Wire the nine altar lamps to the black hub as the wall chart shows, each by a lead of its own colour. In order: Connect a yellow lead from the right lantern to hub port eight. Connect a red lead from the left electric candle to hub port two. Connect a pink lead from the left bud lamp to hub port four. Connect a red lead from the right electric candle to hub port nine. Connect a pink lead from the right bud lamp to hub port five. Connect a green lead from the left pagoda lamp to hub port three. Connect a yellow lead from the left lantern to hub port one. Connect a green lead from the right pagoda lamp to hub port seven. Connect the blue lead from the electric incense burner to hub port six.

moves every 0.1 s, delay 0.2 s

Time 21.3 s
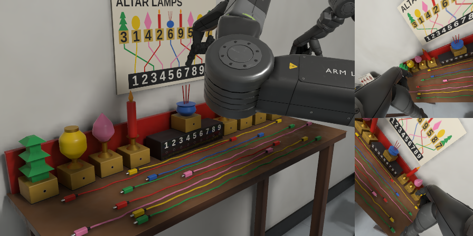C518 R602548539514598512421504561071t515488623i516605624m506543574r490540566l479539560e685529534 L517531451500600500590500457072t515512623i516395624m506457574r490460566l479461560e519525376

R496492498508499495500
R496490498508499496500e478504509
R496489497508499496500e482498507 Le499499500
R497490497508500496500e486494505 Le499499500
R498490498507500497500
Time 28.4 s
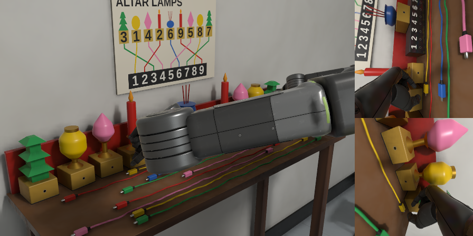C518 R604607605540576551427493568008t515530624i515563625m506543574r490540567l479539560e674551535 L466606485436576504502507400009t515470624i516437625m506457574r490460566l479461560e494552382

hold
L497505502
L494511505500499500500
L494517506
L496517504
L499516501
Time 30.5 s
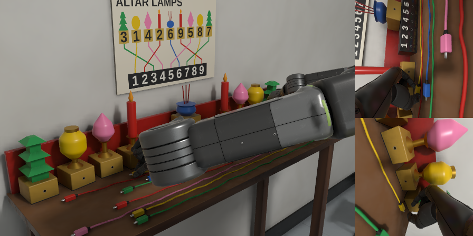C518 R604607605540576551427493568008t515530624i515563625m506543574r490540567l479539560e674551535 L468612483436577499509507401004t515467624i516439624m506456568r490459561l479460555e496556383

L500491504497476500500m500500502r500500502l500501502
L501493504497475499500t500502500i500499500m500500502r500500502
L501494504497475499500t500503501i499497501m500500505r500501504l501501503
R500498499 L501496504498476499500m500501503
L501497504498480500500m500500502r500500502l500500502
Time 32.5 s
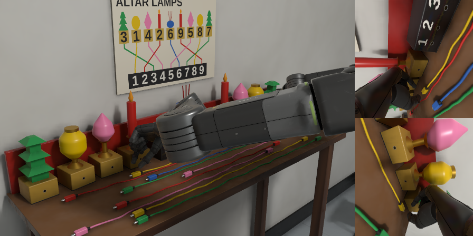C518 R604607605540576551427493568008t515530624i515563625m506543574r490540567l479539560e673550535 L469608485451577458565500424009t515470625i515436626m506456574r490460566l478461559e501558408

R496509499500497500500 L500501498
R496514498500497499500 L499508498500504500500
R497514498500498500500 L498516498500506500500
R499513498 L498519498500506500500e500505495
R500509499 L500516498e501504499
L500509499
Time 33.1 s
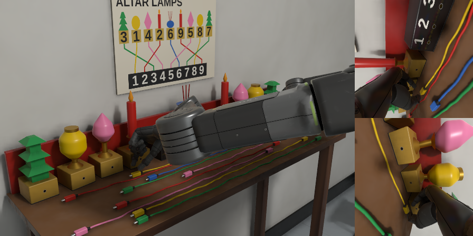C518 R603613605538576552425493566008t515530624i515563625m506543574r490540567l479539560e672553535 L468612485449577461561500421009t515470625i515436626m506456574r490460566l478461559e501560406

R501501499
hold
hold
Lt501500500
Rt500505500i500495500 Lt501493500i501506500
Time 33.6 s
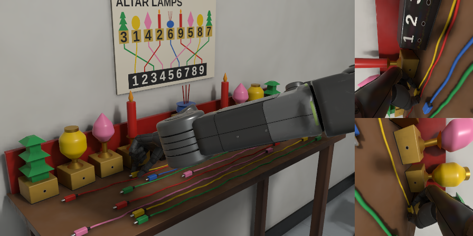C518 R603615605538576552425493566008t515530624i515563625m506543574r490540567l479539560e672554535 L468615485449577461560500420009t514470625i515436626m506456574r490460566l478461559e501561406

hold
R500499499t500505500i500495500 Li500506500
Rt501505500i501495500 Lt502493499i501507499
Rt501503499i501496499r500500499 Lt501497499i500503499
Rt502509497i502491497m500500498r500500498l500500498 Lt502489497i502510497m500500499r500500499l501500499
Rt502513495i502487494m500500497r500500497l501500497 Lt503482494i503516494m500500497r500500497l501500497
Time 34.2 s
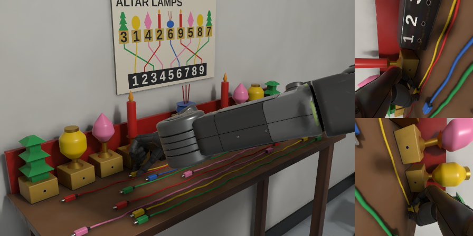C518 R603615605538576552425493566001t514535625i516559626m506543574r490540566l479539560e672554535 L468615485449577462560500420002t514465625i516442626m506456574r490460566l478461559e501561406

Rt501508497i501493497m500500497r500500497 Lt504478492i504520492
Rm500500497r500500497l501501497 Lm500500497r500500497
Rm500500497r500500497 Lm500500497r500500497l501499498
Rm500500497r500500497l500500498 Li500520492m500500497l501499498
Rm500500497r500500497l500500498 Lt504481493m500500497r500500497l500499498
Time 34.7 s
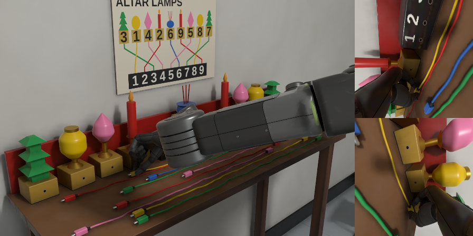C518 R603615605538576552425493566001t514535624i516558625m506544570r490540562l479540555e672554535 L467614485448576462560501420000t513462624i520442626m506456570r490460562l479461556e501560406

hold
Rt502508498m500500497r500501497l500501498 Lt504483494i503517493m500500497r500499497l500500498
Lt505481493i504519492m500500497
R500492499t502510497i501491497m500500497l500501498 L500493498t506476490i505524489m500500497r500499498l500499498
R501482498r500501499 L501483497t505475490i504525489m500500497r499499498l500499498
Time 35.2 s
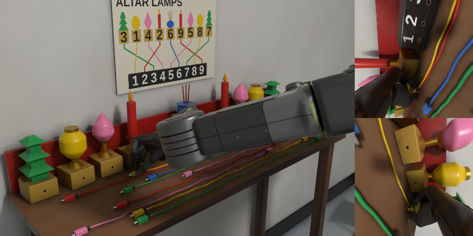C518 R603615605538576552425493566001t515535624i516558625m506544566r490540558l478541553e672554535 L468615485448577462560500420000t512463624i516442626m507456566r490459558l479460553e501561406

R503467495500499500500m500501498r500501499 L505468496m500499498
R506453490500498499500 L510453494500501500500t505482494i503518493m500499498r500499499l500499499
R510442484500496498500m500501499r500501499 L520443492500504500500t505488497i501512496r500499499l500499499e490476490
R513436476500493497500t502512497i502490497e529472497 L532435491500508500500t505487496i501514495r500498499e490472489
R515435469500490496500t502514496i502487496r499501499e533471493 L544435492500511500500t505484495i502516494e491473491
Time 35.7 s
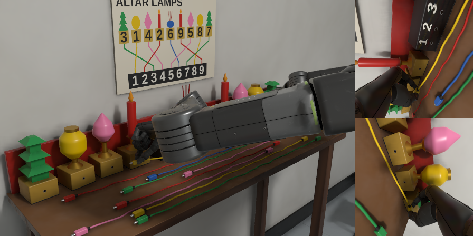C518 R605599603538576553423494564001t515535624i516558625m506545563r490542557l478541551e678547535 L471600483448577463558500419000t512463624i517442626m507455562r490458556l478458551e498555403

R515438464500486494500t502516494i502485494r499501499 L553438494500514500500t504481493i502519493e494475497
R513446463500482492500t503518493i503482493 L560446501499518500500t504479492i503521491
R509457464499478491500t503520492i504480491 L565456511499523500500t504476491i503523490
R504472469499474489500t503522491i504478490 L567471524499528499500t505474489i505525488
R497486477499471488500 L565486537499531499500
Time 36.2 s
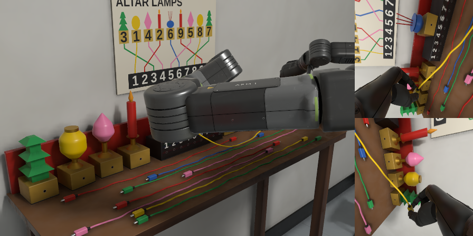C518 R611573587531572562410502543000t515536624i518557625m506545563r490543556l478541551e694536530 L496573483439576477535501406000t512463624i517443626m507455562r490457556l478458551e496544403

R493496483500469488500t505522491 L562497545500532499500e511498532
R491500486500468488500 L560501549500533500500t508475490e513499533
R492501487500468488500 L559501549500533500500e514498532
R493501488500469487500 L557501547500534500500
R493502488500469487500t508522491 L554503545501534499500
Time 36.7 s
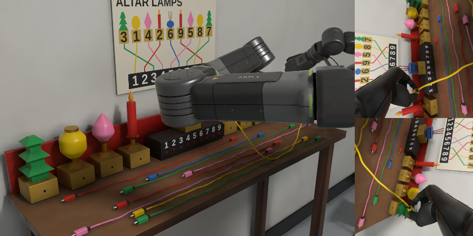C518 R607570580511568572402521495000t513537624i518557625m506545563r490543556l478541551e699534527 L526570505436576510484499401000t509463624i516443626m507455562r490457556l478458551e501542417

R493503489500468488500 L551505543501534499500
R489513496500470489500 L538515541501531499500
R483531508500474490500 L518531539501527499500
R477547518500481492500 L496546536500521499500
R473553524500487494500t505519492i501482492e464512516 L484552533501514499500
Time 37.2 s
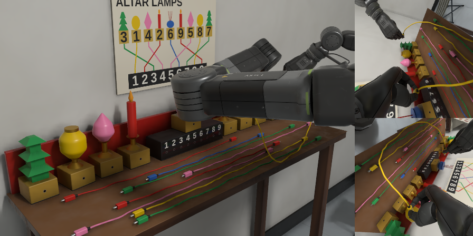C518 R602575577489569572421538452000t515536624i518557625m506545563r490543556l478541551e696535529 L547575526449577539438499422000t509463624i516443626m507455562r490457556l478458551e508545428

R475549524500492497500t505517494i501484494 L479549528501508499500
R479541521t505519493i502482493 L481542522501505500500
R484533516501497499500t503522491i504481491 L484534516501503500500
R488524512t502522491i504479490 L488525511501502500500
R492516507t501522491i502478490 L492516507t509478491i504521491e505503505
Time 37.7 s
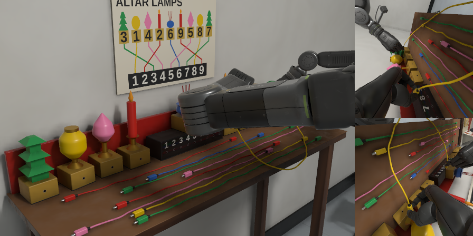C518 R591598588483570569431542441000t519536624i518558625m506545563r490543556l478541551e681541535 L540597540456577547427499432000t509463624i516443626m507455562r490457556l478458551e512554430

Rt502515494i497484493 L495508503t508485495i502514495
R499501500t502509497i501491497m500500499l500501499 Lt508487496i502511496
hold
Lt504486496
Rt501510497
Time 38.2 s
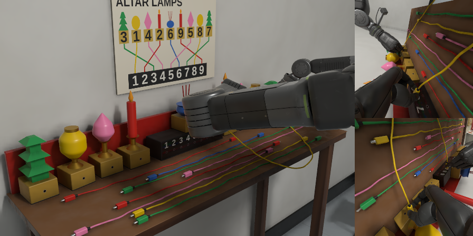C518 R589602591483570570432543441001t517536624i516558625m506545562r490543556l478542551e677543536 L538601542457577547426500433000t514464625i516442626m507455562r490457556l478458551e513555431

hold
hold
R502504501498494498500 L500506498499499499500t502486496
R504510504496489497500 L500513498499498499500
R504515508496488497500 L499519500499497499500
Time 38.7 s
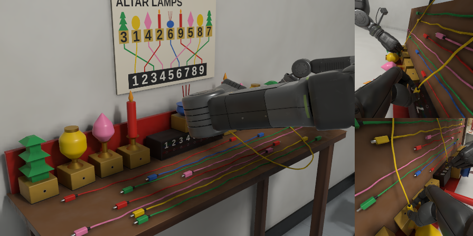C518 R589603591482570569433543439001t517535624i516558625m506545562r490543556l478542550e677543536 L537602542457577547426500432000t513464625i516442626m507455562r490457556l478458551e513555431

R502515509497491498500t499510497m500500501 L498518502
R499512509498495498500 L496513503t501487496i502513496
R497507508 L495508503
L495503502
hold
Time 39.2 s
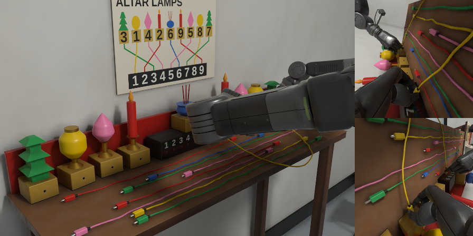C518 R589610595476574562443541429001t516535624i516558625m506545563r490543556l478542550e671547537 L536610543456578545428500430000t512463625i516442626m507455562r490457556l478458551e516559433

hold
hold
R500499499
hold
R500499500 L499499500
R499498502 L498499500
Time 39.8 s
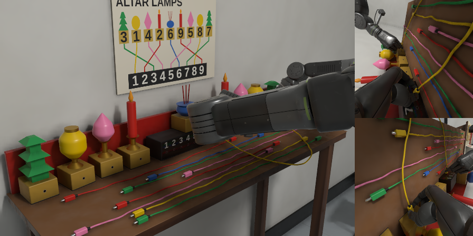C518 R589610596476574562443541429001t516535624i516558625m506545563r490543556l478542550e670547537 L536610544456578545428500430000t511463625i516442626m507455562r490457556l478458551e516559433

R499498502 L497499500
R498498502 L497499501
R498498501 L497499501
R498498501 L499498501t503486495i502514495
Lt502487495i502513495
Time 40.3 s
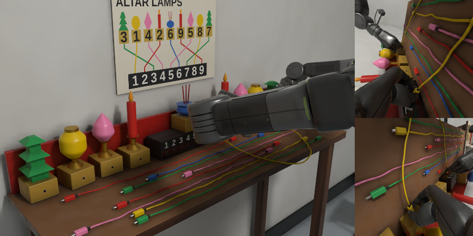C518 R589610597476574562443541429001t516535624i516558625m506545563r490543556l478542550e669548537 L534611545456578545428500430000t511463625i516442626m507455562r490457556l478458551e516559433

L499499500
hold
Rt500512496i502488496
Rt500515495i503486495 Lt503484495i502514495
R499499500t501521492i504479491l501499501 L500499500t504477492i503520492m500500501
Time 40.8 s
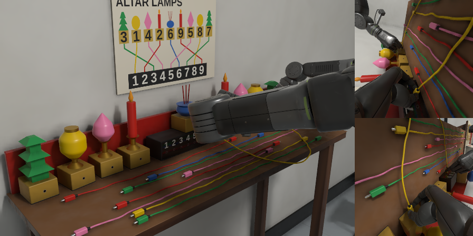C518 R589610597476574562443541429001t516535624i516558625m506545563r490543556l478542550e668548537 L534610545456578545428500430000t511464624i516443626m507455562r490457556l478458551e517559434

R498499500t501520492i503480491 L499499500t504474489i504524489
R498499500t500516494i502484493 L499499501t505472487i505527487
R497499501t501519493i504481492 L497499501t505469486i505530485
R497499502t501522491i504479490 L497499502
R496499502t502524490i504476489 L496499502
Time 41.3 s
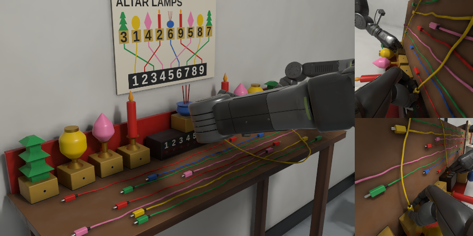C518 R588610598476574563443542429000t516536624i517557625m506545563r490543556l478542551e667548537 L534611545456578545428500430000t511462624i516443626m507455563r490457556l478458551e517559434

R495500502t502527488i501473487 L496499503t506470486
R495500503 L495500504
R495500505 L494500505
R495500505 L493500505
R494499505 L493500505
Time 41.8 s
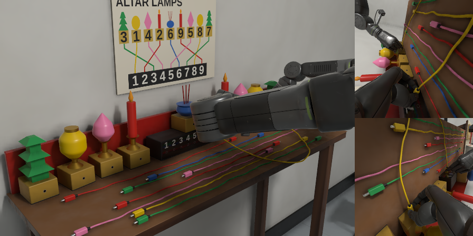C518 R588610598476575562443541429000t516537624i516557625m506545563r490543556l478542551e665548537 L534610546456578545428500430000t511463624i518443626m507455563r490457556l478458551e518559435

hold
R497499502
R499499500 L497500500
R500499499t500525489i505472486 L499500499
R501499498 L501499498
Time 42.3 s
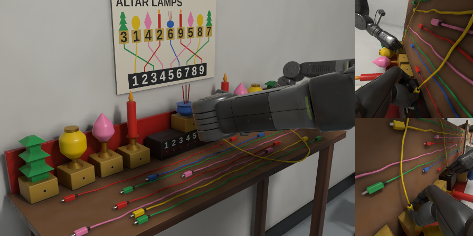C518 R587610599476574562443541429000t517537624i516558625m506545563r490543556l478542551e665548537 L533610547456578545428500430000t511462624i518443626m507455563r490457556l478458551e518559435

R502499497 L502499498
hold
Rt501523490i505475488
Rt501519493i504479491m500500499
Rt500517494i503480492l500500499
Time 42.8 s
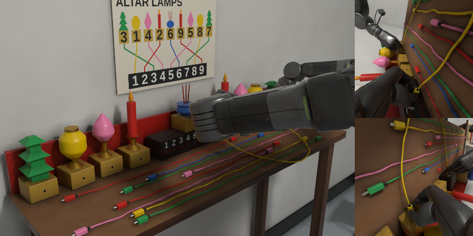C518 R587610599476574563443541429000t515537624i516558625m506545562r490543556l478542551e666548537 L533610546456578545428500430000t510462624i517443626m507455563r490457556l478458551e517559435

Rt499510497i502487495
hold
Rt500511496
Rt500512496
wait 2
R500497498t500506498i501493498 L501498498t504484495i502515494
Rt501500500i500499500 Lt501500500i500501500
R500496498t500499500i500501500 L501497498t500501500i500499500
R500495497t500498500i500501500 L501495498t500501500i500499500
R497488495t500498500i500502500e500492501 L501488498t500501499i500499499
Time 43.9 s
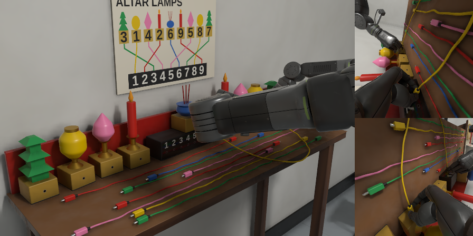C518 R587610598476574562443541429002t515535624i516559626m506545562r490543556l478542550e667548537 L533610546456578545428500430001t510464624i517441626m507455563r490457556l478458551e517559434

R496479491t500497500i500502499 L501478496500499500500t500502499i500498499
R497467483500502501500t500497500i500503499 L501466487500497500500t502506500i499494499m500501504r500502504l500502503
R503459474500506502500m500499505r500499504l501498502 L501458476500494500500t503505501i498495500m500500506l500501503
R512455465501513505500t500498500m500499504r500499503l501498505 L499455458501489500500t504504501i498497500m500500506r500502507l501502506
R518458459501519507500m500499508r500498507l500499504 L494459443501483500500m500500503l500501504e472489464
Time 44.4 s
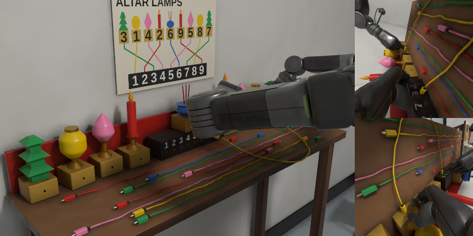C518 R587600593477574563441541431007t515531624i516563625m506545563r490542556l478541551e672543537 L534599542455578544431500428008t512469624i517436625m507456566r490459558l478459553e513555431

R514470460500524509500m500500504r500499504l500499506 L480470435501478500500t502500500m500500502r500500503l500500503
R503481464500527510500 L466481435501476500500m500500502r500500502l500500502
R489492471500528510500m500499504r500500502l501500504 L452493439501475500500r500500502
R480497474500527510500r500500502l501500502 L445498444501476500500m499500502r500500502
R475500475500526510500r500500502 L442501445500476500500m499500502r500500502l501500501e485499452
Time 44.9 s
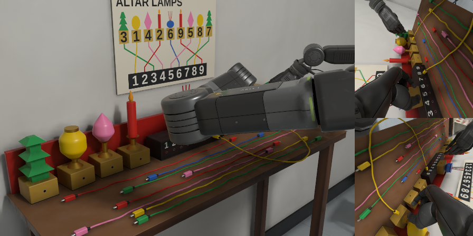C518 R591587577493571570415532459008t515530624i516564625m506543570r490541563l478539558e687538533 L523586514443577529457502410010t515470624i515436625m507456571r490459564l478460558e501553411

R475499475500525509500m500501502r500500502e475506508 L442501445500477500500e488497451
R474499475501524509500e469507508 L442501444501478501500m500500502e490495450
R474498475501524509500 L442501444501479501500l500501501
R473500474501523509500 L442501445501480500500
R473499474501523509500 L442500446500480500500m500501501
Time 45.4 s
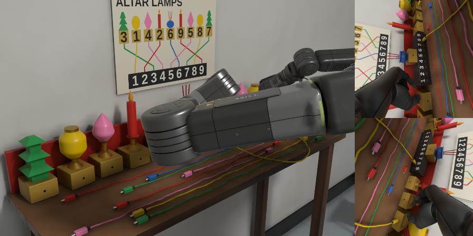C518 R580587566511571570402518497008t515530624i516564625m507543574r490541565l479539559e675541536 L495587488436576508493504400010t515470624i515436625m506456573r490459566l479460559e495552387

R472501474501523508500 L442501446500480500500
R472501474500523508500 L442501446501479501500e503491460
R472502474500523508500 L441502446501479501500
R473502475501522508500 L442503447501480500500
R473505478501522508500e447512490 L442506450501480500500
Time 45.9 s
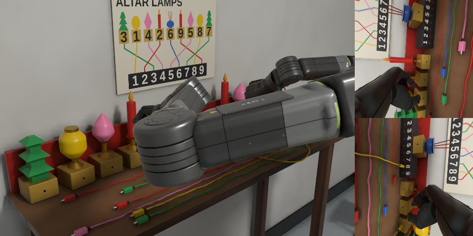C518 R567588554526573563406505533008t515530624i516564625m507543574r490541565l479539559e652548537 L467588462436576488526506404009t515470624i515436625m506457574r490459566l478461560e495549367

R473511483501521508500e450513487 L443510457501481500500
R472522494501517506500e457515485 L447522476501485501500
R474532505500512504500e467518485 L453532497500490501500
R477535513500507503500 L463535511500494501500
R482532513500505502500 L470531515500496501500
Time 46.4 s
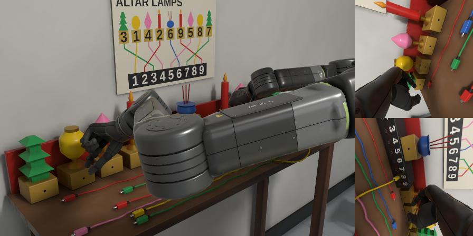C518 R553596548536575555420495560008t515530624i516564625m507543574r490541565l479539559e631555532 L440596446442577472551507414009t515470624i515436625m506457574r490459566l478461560e497550362

R486524511 L479523512500498501500
R490517507501501501500 L486516509500499501500
R495509504 L493509505
R499503501500500501500
hold
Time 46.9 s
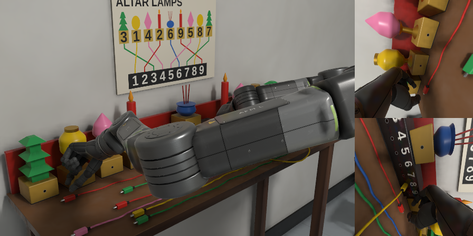C518 R547607552538576553424493564008t515530624i516564625m507543574r490541565l479539559e624560527 L429608451443576469555506416009t515470624i515436625m506457574r490459566l478461560e496556372

R502499500 L502498501
hold
hold
hold
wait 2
R502499501 L502497501
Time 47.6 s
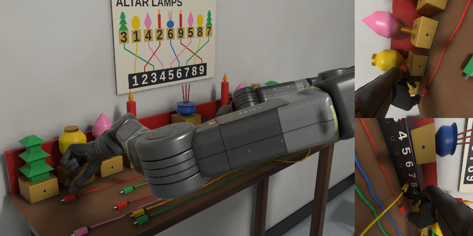C518 R547607552538576553424493564008t515530624i516564625m507543574r490541565l479539559e624560527 L429608451443576469554507416009t515470624i515436625m506457574r490459566l478461560e496556373

L503497502
hold
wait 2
R501508499 L501507500501501500500
R501516499 L500515500501503500500e501502500
R501520498 L500520499
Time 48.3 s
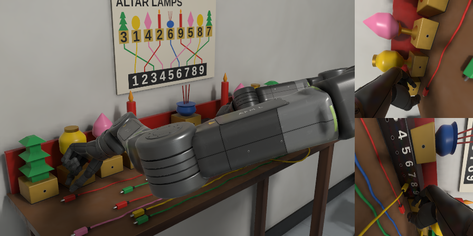C518 R547608553538576553424493564008t515530624i516564625m507543574r490541565l479539559e625561527 L430607452443576469554507416009t515470624i515436625m506457574r490459566l478461560e496556373

R501515500 L500515500
R501510499500500501500 L502509500
hold
hold
R502499500
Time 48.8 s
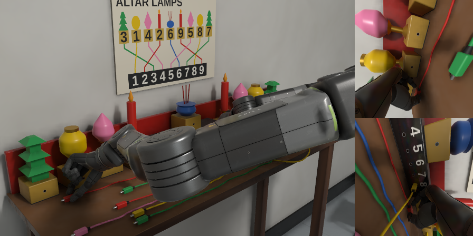C518 R547615552537576553424493564008t514530624i516564625m507543574r490541565l479539559e624564526 L430615452442577471552507415009t514470624i515436625m506457574r490459566l478461560e497558373

hold
Lt501501500
Rt501502500 Lt501498500i500502500
Rt501504500i500497500 Lt500496500i500504500
R501500500 Li500505500
Rt501504500 Lt500496500i500505500
Rt500504500i500497500 Lt500496500i500505500
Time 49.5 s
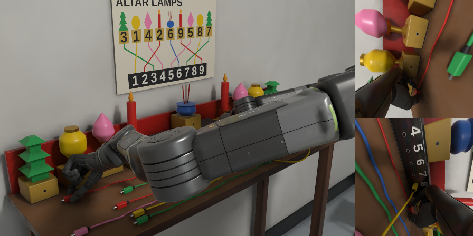C518 R547615552537576553424493564005t515533624i516562625m507543574r490541565l479539559e624564526 L430615451443577471552507415004t514467624i516439625m506457574r490459566l478461560e497558373

Lt501496500i501505500
Rt501504500i500497500 Lt501496499i501505499
Rt501503499 Lt502489496i502511495m500500497r500500498l500499498
Rt502510497i501491497m500500498r500500498l500501498 Lt502483493i503517492r500500497l501500497
Rt503516494i503484494m500500497r500500497l501500497 Lt502482493i503517493m500500497l501499497
